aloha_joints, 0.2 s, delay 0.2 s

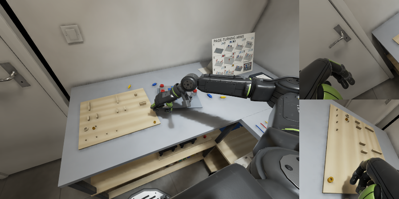R joints 77 70 -93 108 99 -44 -30, 438 -244 70, 0 0 -100, 49 87 0, 16, tips 17 25 107, 17 69 108, 6 44 75, -10 40 66, -21 39 59. L joints 123 84 -91 108 88 -85 25, 427 417 342, 0 -1 -100, -100 -1 0, 33, tips 15 -23 124, 24 -70 125, 6 -71 125, -10 -40 66, -21 -39 60. Torso joints 403. Base. Head -23 46. Camera 96 -31 574, 64 -27 -72, -39 -92 0
[2.155, 1.460, -1.596, 1.878, 1.535, -1.487, 0.432, 0.34, 0.015, -0.023, 0.124, 0.024, -0.070, 0.125, 0.006, -0.071, 0.125, -0.010, -0.040, 0.066, -0.021, -0.039, 0.060, 1.352, 1.215, -1.622, 1.890, 1.722, -0.762, -0.521, 0.17, 0.017, 0.025, 0.107, 0.017, 0.069, 0.108, 0.006, 0.044, 0.075, -0.010, 0.040, 0.066, -0.021, 0.039, 0.059, 0.403, 0.000, 0.000, 0.000, -0.400, 0.798]

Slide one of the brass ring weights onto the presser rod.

[2.155, 1.460, -1.596, 1.879, 1.535, -1.487, 0.432, 0.35, 0.015, -0.023, 0.124, 0.024, -0.071, 0.126, 0.006, -0.071, 0.125, -0.010, -0.040, 0.066, -0.021, -0.039, 0.060, 1.288, 1.135, -1.663, 1.934, 1.534, -0.664, -0.340, 0.12, 0.017, 0.029, 0.105, 0.018, 0.061, 0.105, 0.006, 0.043, 0.073, -0.010, 0.040, 0.065, -0.021, 0.039, 0.059, 0.403, 0.000, 0.000, 0.000, -0.400, 0.798]
